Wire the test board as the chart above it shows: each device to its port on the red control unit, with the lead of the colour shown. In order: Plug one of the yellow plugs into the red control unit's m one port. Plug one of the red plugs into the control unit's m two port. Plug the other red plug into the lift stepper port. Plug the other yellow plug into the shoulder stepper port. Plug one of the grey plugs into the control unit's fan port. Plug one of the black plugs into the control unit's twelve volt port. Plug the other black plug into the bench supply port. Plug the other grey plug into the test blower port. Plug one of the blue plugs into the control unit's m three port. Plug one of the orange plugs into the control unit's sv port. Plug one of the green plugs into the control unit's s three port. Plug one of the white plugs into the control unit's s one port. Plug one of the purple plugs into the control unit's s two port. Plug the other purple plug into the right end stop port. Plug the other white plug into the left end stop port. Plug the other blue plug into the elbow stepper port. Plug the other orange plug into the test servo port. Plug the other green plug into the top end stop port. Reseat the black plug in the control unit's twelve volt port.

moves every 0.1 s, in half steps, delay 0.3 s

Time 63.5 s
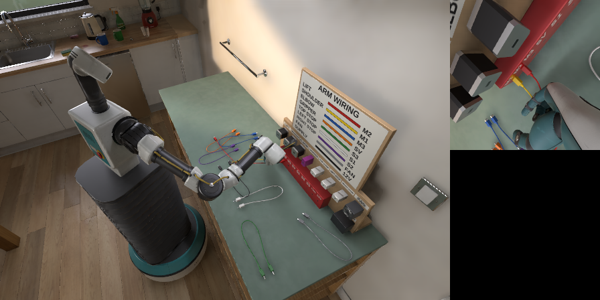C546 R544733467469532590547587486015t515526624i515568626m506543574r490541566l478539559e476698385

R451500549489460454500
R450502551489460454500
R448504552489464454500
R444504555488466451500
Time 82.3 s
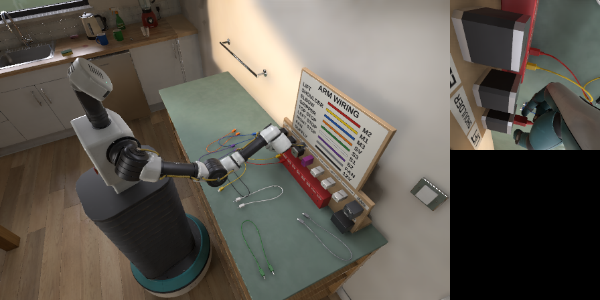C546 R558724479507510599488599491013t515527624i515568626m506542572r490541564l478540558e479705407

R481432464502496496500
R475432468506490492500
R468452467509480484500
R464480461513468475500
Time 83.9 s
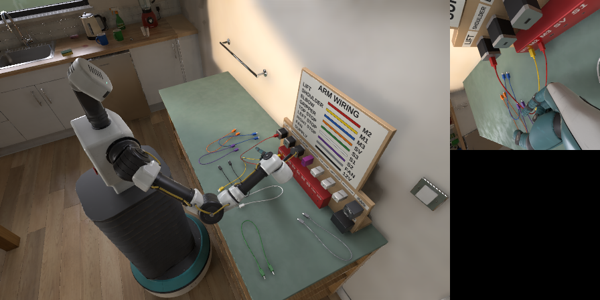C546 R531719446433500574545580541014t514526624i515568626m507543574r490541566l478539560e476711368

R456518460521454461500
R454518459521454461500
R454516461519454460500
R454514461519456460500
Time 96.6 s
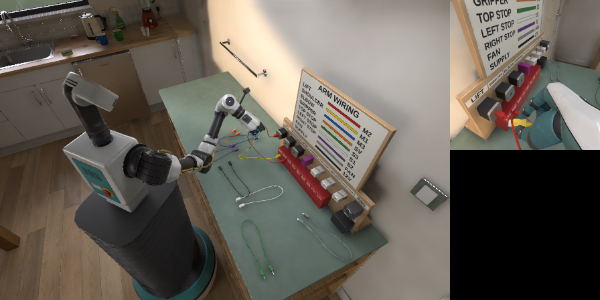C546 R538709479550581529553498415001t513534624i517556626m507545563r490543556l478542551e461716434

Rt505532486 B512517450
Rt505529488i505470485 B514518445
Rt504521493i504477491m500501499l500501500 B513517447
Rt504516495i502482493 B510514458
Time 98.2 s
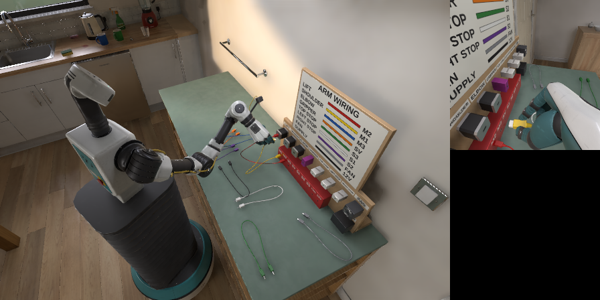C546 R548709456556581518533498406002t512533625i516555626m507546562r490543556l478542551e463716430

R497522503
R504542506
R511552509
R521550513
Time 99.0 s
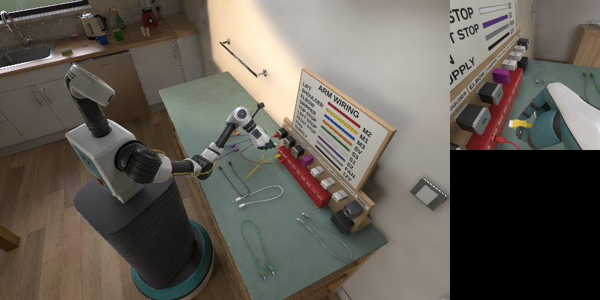C546 R551720458555581517533497406002t512533625i516555626m507546562r490543556l478542551e462718428

R500498500
hold
hold
R496496500
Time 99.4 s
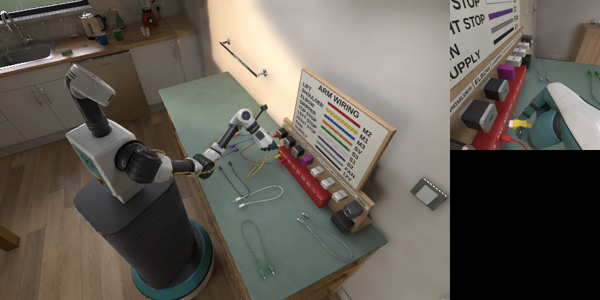C546 R554723460556581517533497406002t512533625i516555626m507546562r490543556l478542551e463717428

hold
hold
R494494500
hold
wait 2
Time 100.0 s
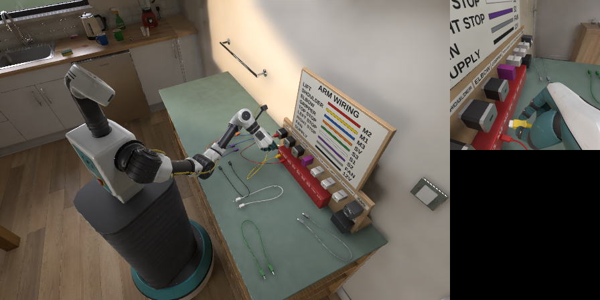C546 R554723460556581518533498406002t512533625i516555626m507546562r490543556l478542551e463718428

R505498504504506500500
R514498508507514499500
R524498515512524498500
R530498517515528500500
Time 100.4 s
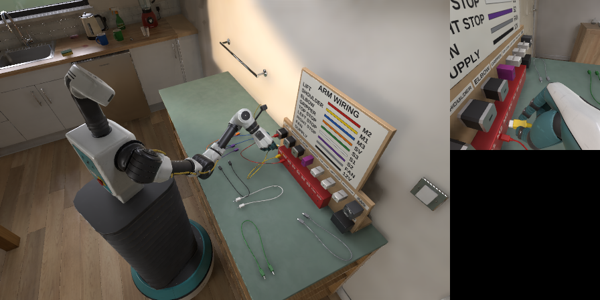C546 R553723460556581518533498406002t512533625i516555626m507546562r490543556l478542551e463717428

R526498515513524499500
R519498510507514499500t504519494i503481492m500499501l500499500
R510496507t504517495i503483494
R507494503
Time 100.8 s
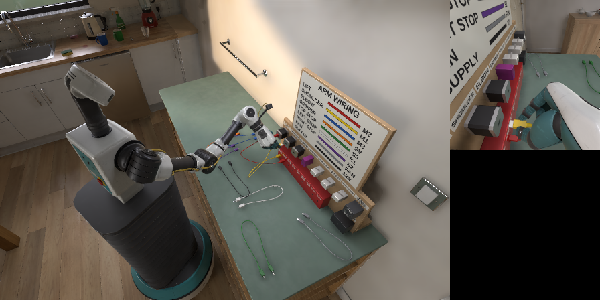C546 R560723463559579515515507401002t512533625i516555626m507546562r490543556l478542551e469708433

R506496502l501500500
R503496503i503482493
Rt504518494i503480492
Rt505521493i505477490
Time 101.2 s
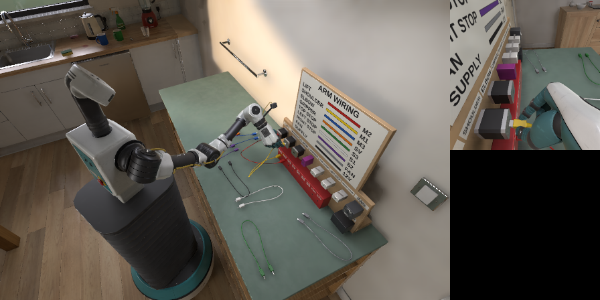C546 R562723464560579514513508401001t512534625i516556627m507545563r490543556l477542551e471705434

R500498500t505524491i505474488
Rt506527489i506472486
Rt506530487i506469484
Rt507532485i507467482
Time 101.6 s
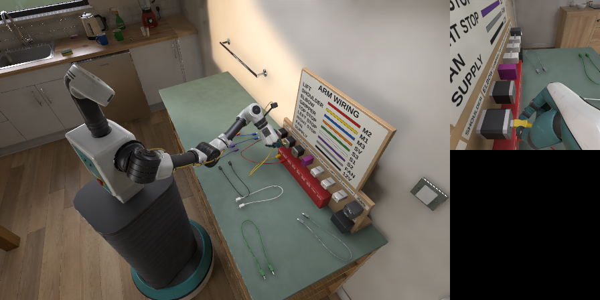C546 R563723464560579514513508401001t512534625i516555626m507545563r490543556l478542551e471705434

R499496502500500500500t507532486
R503498503
R504498506
R508498508
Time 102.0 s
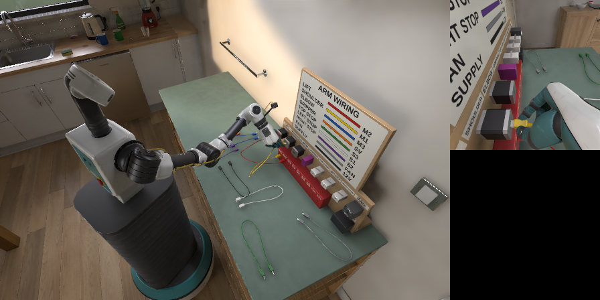C546 R563723464560579514513508401000t511535624i516555626m507545563r490543556l478542551e471705434

R510498508
R510498508
R509498510
R509500510
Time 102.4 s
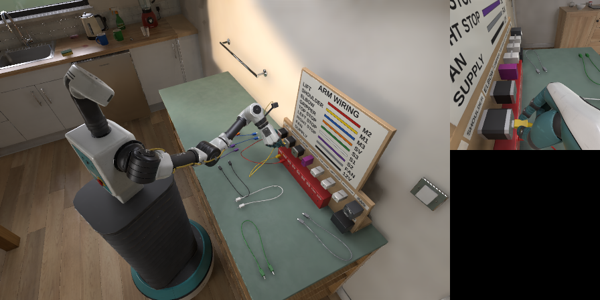C546 R563723464560579513512507401000t510535624i516556626m507545563r490543556l478542551e472703435

R507500509t510530486
hold
hold
R502500505t508524491i505471487
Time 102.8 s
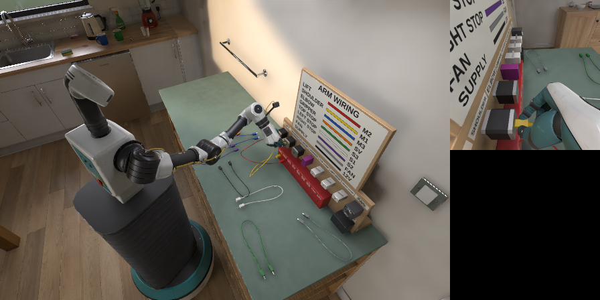C546 R565723465560579513512507401000t510536624i516556627m507545563r490543556l478542551e472701436

R498500504t503509497i502488496
R498500504t500499500i500501500
R497500503t499497500i499503500
Rt500495500i499504499
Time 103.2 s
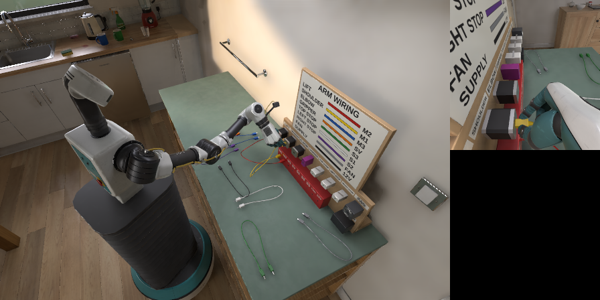C546 R564723465560579514512508401000t511536624i516557627m507545563r490543556l478542551e472702436

Rt503488500i499510498m500501503r500500503l500499501
Rt504493501i499509498m500500505r500498506l501498505
Ri500506499m500497506r500499504l500498504
Rt502500501i500500499m499499506r500498506l501499506
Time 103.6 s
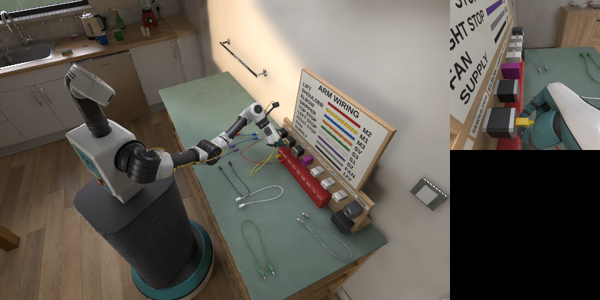C546 R565724466560579514513508401005t510533624i515562627m507545563r490543556l478542551e472702435

Ri500497500m499501504
Rt501501500m500501504r500498503l501500504
Rm500500502r500500502
R498496499t501501500m500500502r500500502
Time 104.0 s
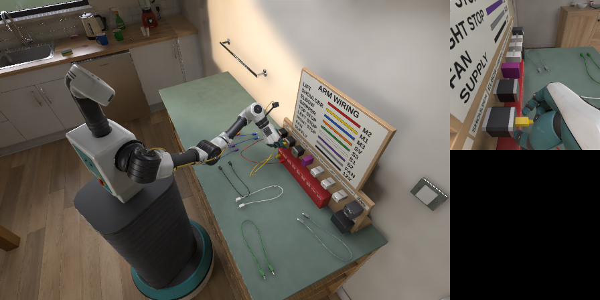C546 R564724466560579514513508401014t514527625i515568625m506544571r490541563l478539557e472703435

R499496497m500500502
hold
Rt502500499
R498496499
hold
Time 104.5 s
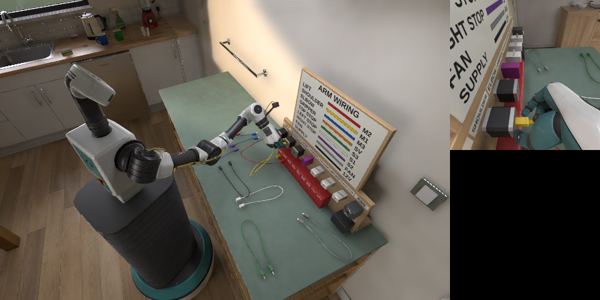C546 R564724465560579514513508401012t514527624i515567625m506544574r490540566l479540559e472703435

Rt502500500
R496494498t502499500i500501500
R494490498t502498501
R488482497
R480472496
R471460492
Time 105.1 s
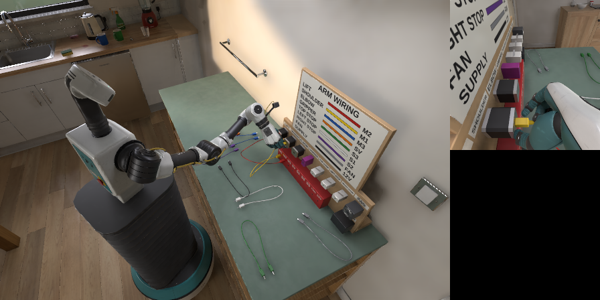C546 R564723465560579514513508401014t515526624i515567625m506544574r490540566l479540559e472703435

R465450490t499500500
R464450487
R470462489
R481476494
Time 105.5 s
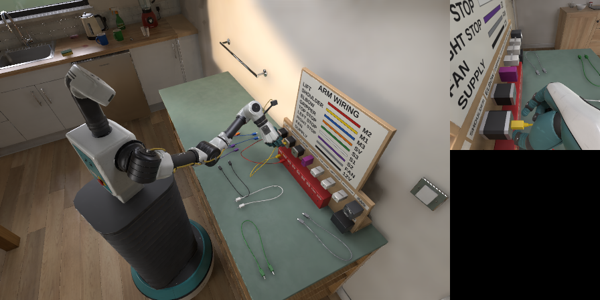C546 R561718464560579514513508401015t516525625i515567625m506544574r490540566l479540559e470705435

hold
R496494498
hold
hold
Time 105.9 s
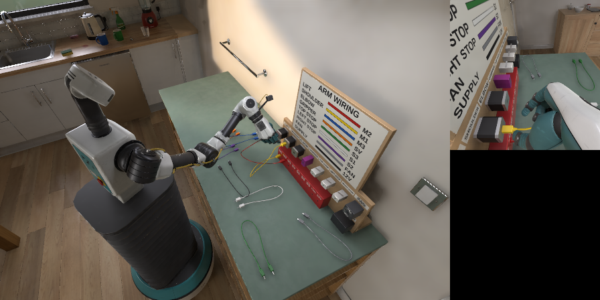C546 R556711463560579514513508401015t515525625i515567625m506544574r490540566l479540559e468706435

B499498500
B496492500
B491484500
B487475501
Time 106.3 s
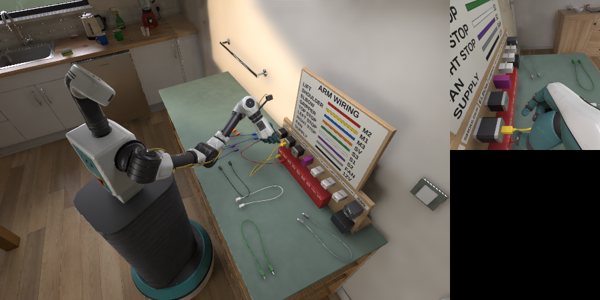C546 R556711462560579514513508401015t515525625i515567625m506544574r490540566l479540559e469706435

B483469501
B481464500
B480462500
B480463501
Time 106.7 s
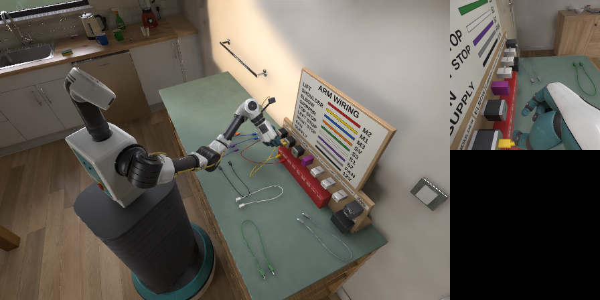C546 R560711453560579514513508401015t515525625i515567625m506544574r490540566l479540559e473707424

B481466501
B484471500
B488476500
B492484500
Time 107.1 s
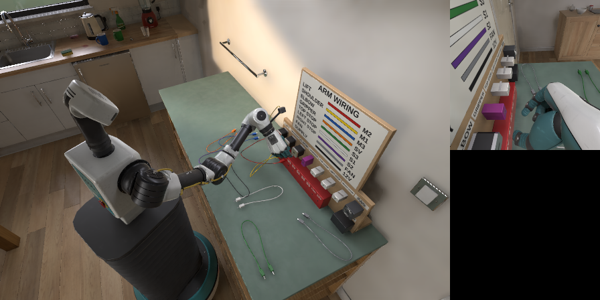C546 R567711435560579514513508401015t515525625i515567625m506544574r490540566l479540559e480706408

hold
hold
hold
hold
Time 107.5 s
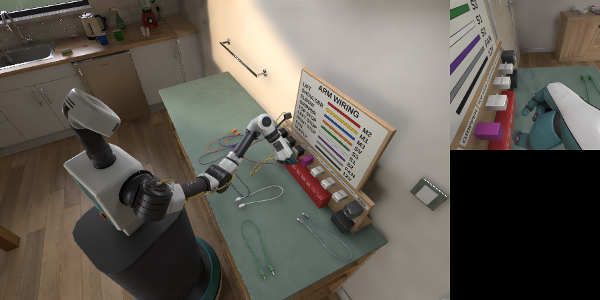C546 R571711428560579514513508401015t515525625i515567625m506544574r490540566l479540559e483706401

hold
hold
hold
hold
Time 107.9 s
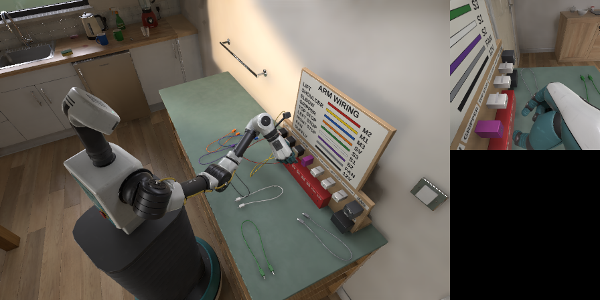C546 R570711429560579514513508401015t515525625i515567625m506544574r490540566l479540559e483706401

hold
hold
hold
R499508493498494504500
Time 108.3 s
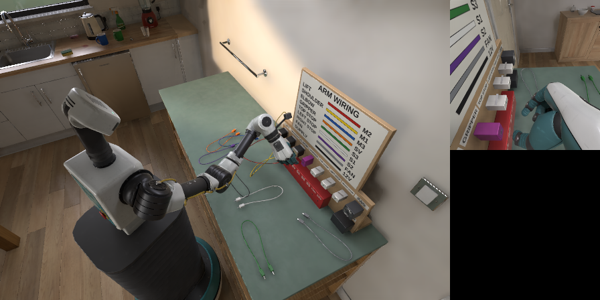C546 R570711429560579514513508401015t515525625i515567625m506544574r490540566l479540559e483706401

R499524487497488512500
R499552476495478522500
R500570465493468532500
R501582457493460538500
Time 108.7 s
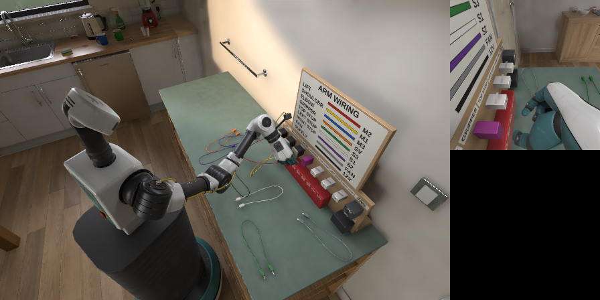C546 R570714428556581516517507402015t515525625i515567625m506544574r490540566l479540559e483708399

R502578453494456541500
R501560451496452540500
R498538449499452539500
R496516448502450536500
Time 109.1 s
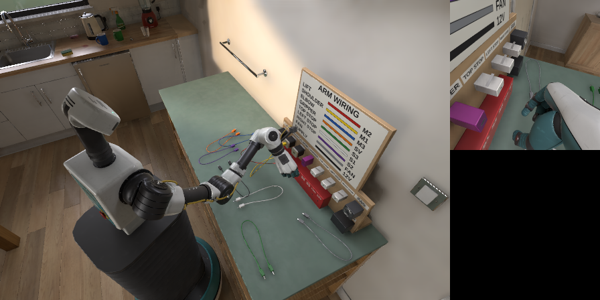C546 R570731420529593524540511409015t515525625i515567625m506544574r490540566l479540559e486715388

R494504448505450535500
R493494445508448532500
R492492442511448531500
R492492442513450525500
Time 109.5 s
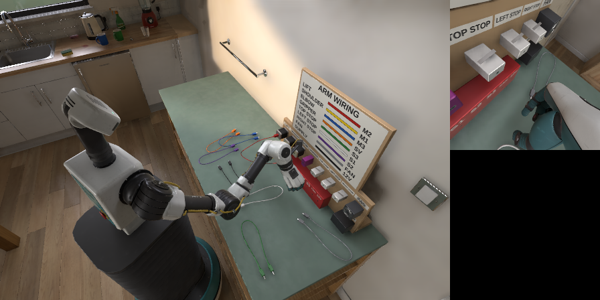C546 R568737409494595529565526428015t515525625i515567625m506544574r490540566l479540559e493718373

R492494442517450522500
R494494443520450519500
R495494444522450514500
R497496445527452509500
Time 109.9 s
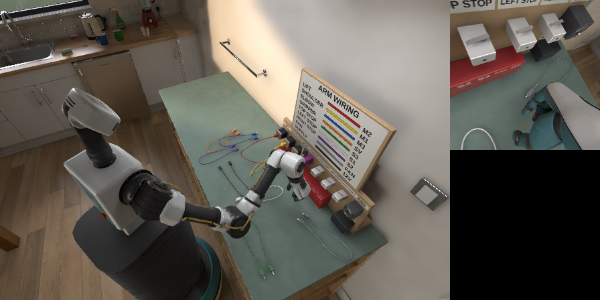C546 R565736398466589530579545458015t515525625i515567625m506544574r490540566l479540559e501715351

R500498444528452505500
R505496446532452501500
R511498448534454497500
R519500449536456491500
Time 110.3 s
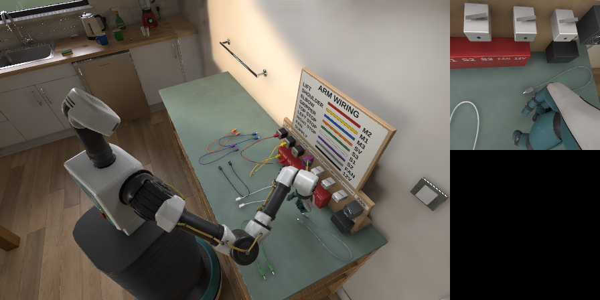C546 R564736386449581529584554497015t515525625i515567625m506544574r490540566l479540559e505704324

R524502454537460485500
R530502459537464479500
R534502465534470475500
R538508471533474473500
